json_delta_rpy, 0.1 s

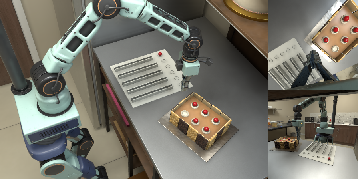R 577 -125 120, 1 -1 -100, -25 -97 1, 0. Base. Camera 6 -821 1140, 27 58 -77, 91 -42 1

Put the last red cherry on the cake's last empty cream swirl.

{"arm": {"position": {"x": 4.9, "y": 27.0, "z": -3.8}, "rotation": {"roll": -0.2, "pitch": -0.1, "yaw": 3.0}}}
